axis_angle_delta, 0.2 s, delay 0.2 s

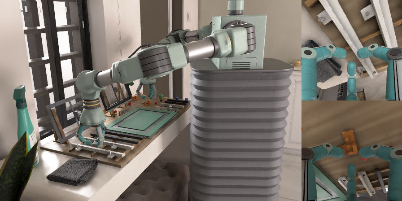R 435 -314 50, -1 0 -100, -96 -26 1, 33, tips 0 -25 132, 21 12 133, -21 12 133. L 578 318 51, 0 0 -100, -36 -93 0, 23, tips 0 20 133, 17 -10 132, -17 -10 132. Base. Camera 277 1268 504, 9 -96 -28, -100 -8 -3

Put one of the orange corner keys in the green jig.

right position: 0.0 0.0 -1.5; rotation: 0.06 -0.34 -0.94 0.1; gripper: 3.3; thumb: 0.0 0.0 0.0; index: 0.0 0.0 0.0; middle: 0.0 0.0 0.0
left position: 0.0 0.0 0.0; gripper: 2.3; index: 0.0 0.0 0.0; middle: 0.0 0.0 0.0
base: 0.0 0.0 0.0
